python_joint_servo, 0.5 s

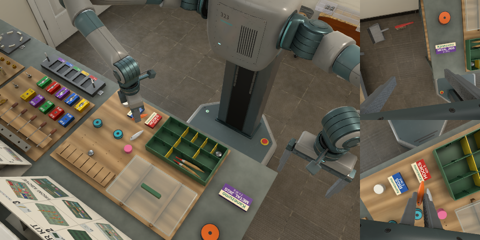R joints 108 41 -117 121 -86 71 109, 509 -197 85, -1 -1 -100, 53 85 -1, 16. L joints 105 69 -83 113 -77 107 -134, 494 422 259, 0 0 -100, 0 -100 0, 128. Torso joints 652. Base. Camera 975 352 1053, -46 -34 -82, -57 82 -1
right.servo_j([1.879, 0.710, -2.041, 2.118, -1.504, 1.236, 1.904])
right.gripper.move(0.016)
left.servo_j([1.824, 1.212, -1.451, 1.976, -1.343, 1.860, -2.339])
left.gripper.move(0.128)
torso.move(0.652)
base.move(0.000, 0.000, 0.000)

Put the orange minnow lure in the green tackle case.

right.servo_j([1.828, 0.466, -1.956, 2.073, -1.494, 1.230, 1.045])
right.gripper.move(0.014)
left.servo_j([1.822, 1.213, -1.451, 1.977, -1.343, 1.858, -2.339])
torso.move(0.653)
base.move(0.000, 0.000, 0.001)
